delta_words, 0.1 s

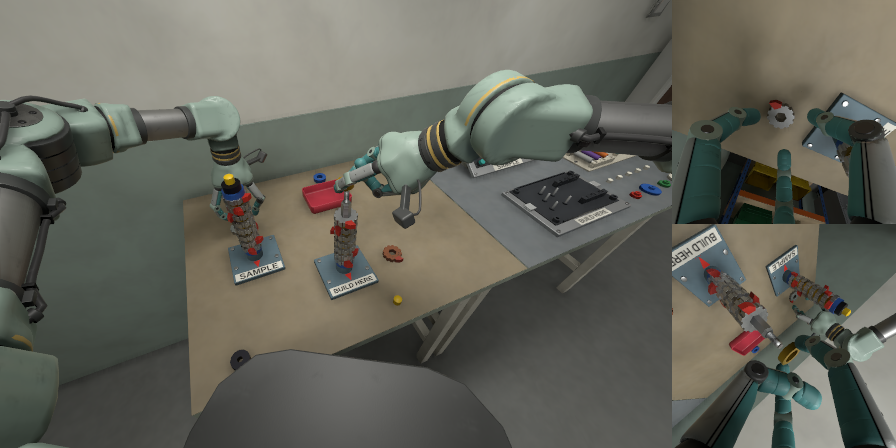R 31 287 378, -63 67 40, -57 -74 35, 35, tips 0 28 102, 22 11 152, -22 11 152. L -249 475 526, -7 100 2, 98 7 -18, 61, tips 0 39 147, 34 -19 147, -33 -19 146. Base. Head 7 45. Camera 550, 0 71 70, 100 0 0

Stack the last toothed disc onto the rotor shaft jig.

R right 0 close 15t500500499i496499499m504499499 L left 17 down 26 near 4 ccw 7 tipright 3 open 1t500501500i500500500m500500500 B500500500 E501500
